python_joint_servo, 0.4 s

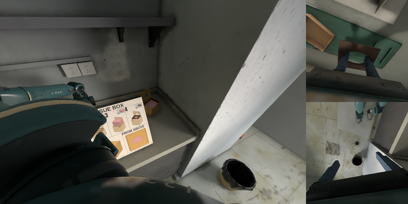R joints 125 60 -101 123 -65 97 -117, 346 -232 1213, 0 0 -100, 0 100 0, 110. L joints 88 114 -111 86 -92 64 -135, 179 689 953, 2 9 -100, -95 30 0, 45. Torso joints 504. Base. Head 41 39. Camera 94 56 1443, 58 51 -63, 66 -75 0
right.servo_j([2.180, 1.043, -1.758, 2.139, -1.131, 1.697, -2.046])
right.gripper.move(0.110)
left.servo_j([1.542, 1.988, -1.941, 1.497, -1.600, 1.116, -2.349])
left.gripper.move(0.045)
torso.move(0.504)
base.move(0.000, 0.000, 0.000)
head.move(0.719, 0.681)

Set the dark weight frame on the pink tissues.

right.servo_j([2.179, 1.044, -1.759, 2.140, -1.133, 1.695, -2.047])
left.servo_j([1.524, 1.838, -1.773, 1.553, -1.612, 1.287, -2.076])
left.gripper.move(0.051)
